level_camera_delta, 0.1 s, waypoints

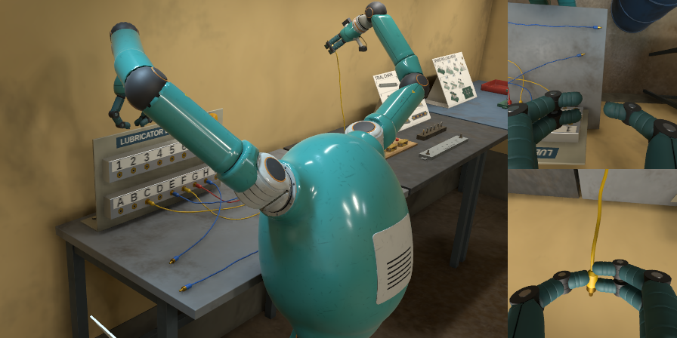R 301 355 2170, -49 63 60, -65 19 -74, 4, tips 0 -12 129, 12 8 130, -12 10 131. L -290 475 1488, 9 99 -9, -66 -1 -75, 24, tips 0 22 129, 12 -20 130, -12 -20 130. Base. Camera 861, 2 36 93, 100 -5 0

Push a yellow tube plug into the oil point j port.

R482420513508470515496t500519486i500485490m500482489 L499500500499500500499t500500500i500499500m500500500 B500500500
